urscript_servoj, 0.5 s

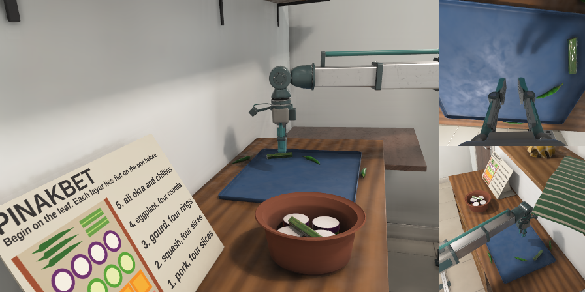R joints 70 93 162 162 0 -93 6, 323 -734 95, 0 0 -100, -97 -25 0, 23. Torso joints 657. Base. Camera 1489 -303 447, -84 -48 -26, -48 87 -8
servoj([1.2151, 1.6165, 0.162, 0.162, 0.0022, -1.6173, 0.1080])
rq_move(194)
set_torso([0.657])
set_base([0.000, 0.000, 0.0000])

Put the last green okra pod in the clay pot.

servoj([1.3862, 1.5960, 0.173, 0.173, 0.0051, -1.5980, -0.3052])
set_base([0.000, 0.000, 0.0001])
